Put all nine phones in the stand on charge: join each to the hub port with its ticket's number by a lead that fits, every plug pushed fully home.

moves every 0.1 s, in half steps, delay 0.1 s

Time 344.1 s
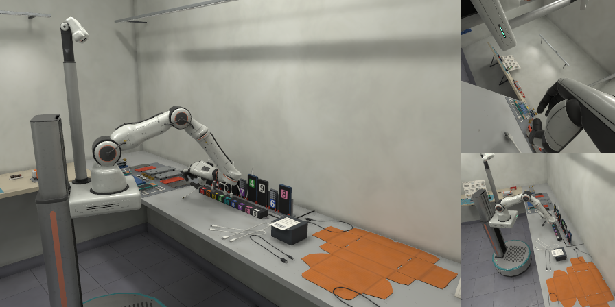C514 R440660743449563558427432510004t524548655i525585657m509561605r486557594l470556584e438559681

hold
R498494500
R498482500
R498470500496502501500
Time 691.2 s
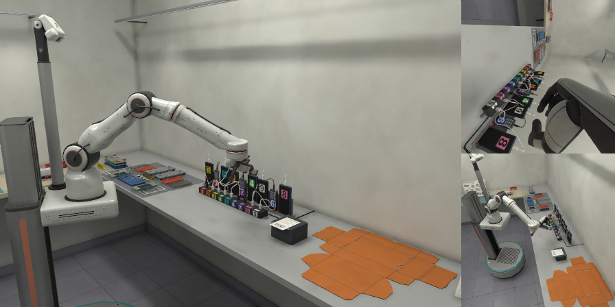C514 R521622662562557554434500575008t524546654i525588657m509562605r486557594l470555585e412537618

done
